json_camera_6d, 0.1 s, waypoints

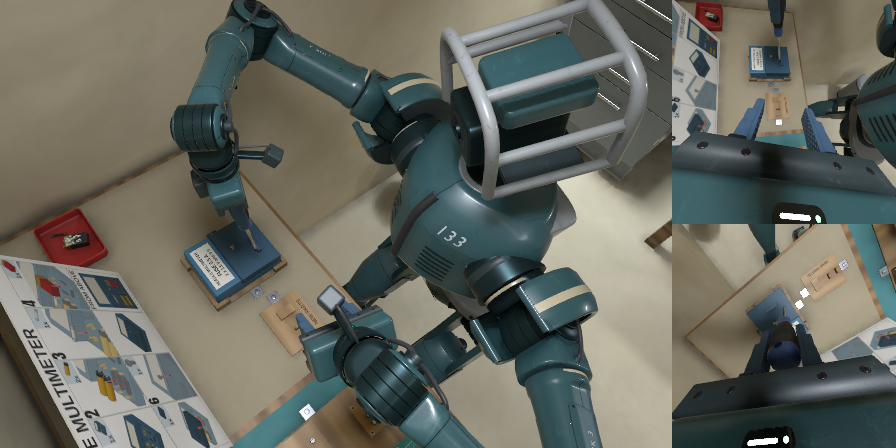R -165 -26 847, 8 49 87, 30 82 -49, 33. L -19 129 712, -36 -20 91, 90 -31 29, 52. Base. Camera 970, 10 -52 -85
{"right": {"position": [-0.165, -0.026, 0.847], "rotation": [0.951, -0.297, 0.084, 0.299, 0.818, -0.491], "gripper": 0.033}, "left": {"position": [-0.019, 0.129, 0.712], "rotation": [-0.223, -0.930, -0.291, 0.905, -0.309, 0.293], "gripper": 0.052}, "base": [0.000, 0.000, 0.000]}

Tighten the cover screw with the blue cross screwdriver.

{"right": {"position": [-0.196, -0.051, 0.860], "rotation": [0.751, -0.528, 0.396, 0.656, 0.669, -0.350], "gripper": 0.000}, "left": {"position": [-0.019, 0.128, 0.713], "rotation": [-0.225, -0.930, -0.290, 0.902, -0.311, 0.299], "gripper": 0.052}, "base": [0.000, 0.000, 0.001]}
